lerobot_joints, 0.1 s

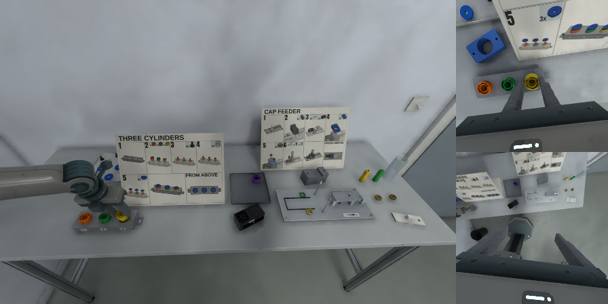R joints 145 29 -100 79 -45 115 -124, 488 -187 705, 0 0 -100, 0 -100 0, 128. L joints 90 85 -120 125 62 -61 63, 423 488 65, 17 4 -98, 25 -97 1, 39. Torso joints 830. Base. Camera 137 20 703, 73 16 -66, 22 -98 0
{"right_j1.pos": 144.9, "right_j2.pos": 29.2, "right_j3.pos": -100.1, "right_j4.pos": 79.0, "right_j5.pos": -44.6, "right_j6.pos": 115.0, "right_j7.pos": -124.1, "right_grip.pos": 100, "left_j1.pos": 90.0, "left_j2.pos": 85.0, "left_j3.pos": -120.0, "left_j4.pos": 124.9, "left_j5.pos": 61.9, "left_j6.pos": -60.5, "left_j7.pos": 62.7, "left_grip.pos": 30, "t1.pos": 830.1, "forward.pos": 0.0, "left.pos": 0.0, "turn_left.pos": 0.0}

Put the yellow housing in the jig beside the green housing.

{"right_j1.pos": 144.9, "right_j2.pos": 29.2, "right_j3.pos": -100.1, "right_j4.pos": 79.0, "right_j5.pos": -44.6, "right_j6.pos": 115.0, "right_j7.pos": -124.2, "right_grip.pos": 100, "left_j1.pos": 89.4, "left_j2.pos": 84.6, "left_j3.pos": -120.3, "left_j4.pos": 124.5, "left_j5.pos": 61.3, "left_j6.pos": -59.8, "left_j7.pos": 63.2, "left_grip.pos": 21, "t1.pos": 830.1, "forward.pos": 0.1, "left.pos": 0.1, "turn_left.pos": 0.0}
